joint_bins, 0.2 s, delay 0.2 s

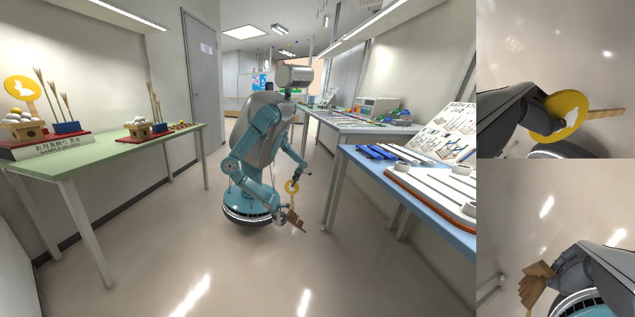R joints -9 31 -13 96 -126 38 -80, 320 -219 322, 30 86 -42, -5 -42 -90, 8, tips 14 37 124, 20 61 125, 3 60 125. L joints 8 22 -4 70 33 -75 89, 250 314 241, -23 -72 -65, 35 -69 64, 3, tips 17 -36 124, 20 -55 125, 5 -54 125. Torso joints 18. Base. Camera 475 -1082 1036, -45 82 -37, 88 47 -1

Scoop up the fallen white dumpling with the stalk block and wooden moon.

154 131 98 130 108 140 151 0 128 128 128 128 128 128 128 128 128 128 128 128 128 128 128 128 0 128 128 128 128 128 128 128 128 128 128 128 128 128
